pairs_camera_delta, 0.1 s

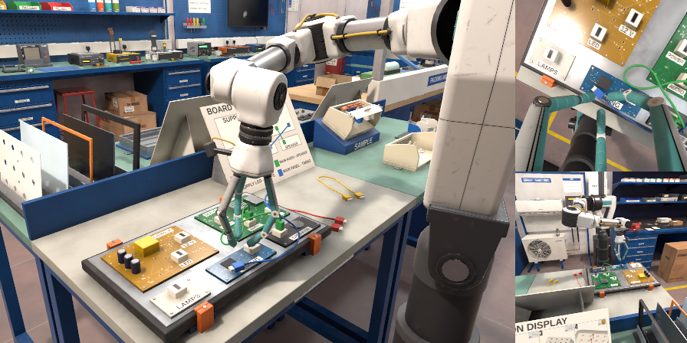R -33 132 787, -14 92 36, 69 -17 70, 25, tips 0 -18 199, 16 9 199, -17 9 199. Base. Camera 1377, 2 -93 -37

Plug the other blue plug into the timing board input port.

position x=+1 y=+1 z=+1 rotation rx=-1.4 ry=-19.6 rz=+0.6 grip=+1 thumb thumb_x=+0 thumb_y=+0 thumb_z=+0 index index_x=+0 index_y=+0 index_z=+0 middle middle_x=+0 middle_y=+0 middle_z=+0 | base forward=+0 left=+0 turn_left=+0.0
